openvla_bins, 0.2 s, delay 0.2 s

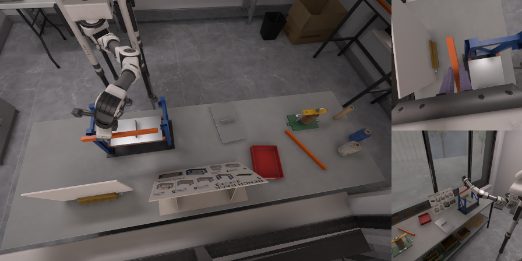R -383 23 718, -50 47 73, -22 -88 42, 12. Base. Camera 981, 5 -44 -90

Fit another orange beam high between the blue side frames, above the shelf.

126 121 141 127 128 131 0 128 128 128
